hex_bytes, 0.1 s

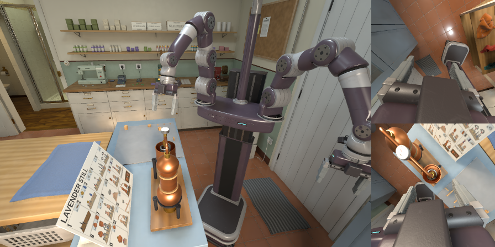R -99 322 720, -12 95 -28, -91 0 41, 94. L 542 469 418, 0 100 0, -86 0 50, 94. Base. Camera 1585, 0 48 88, 100 -1 0

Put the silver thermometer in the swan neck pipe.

7CD8237E5800800800000800800800800800800000800800800
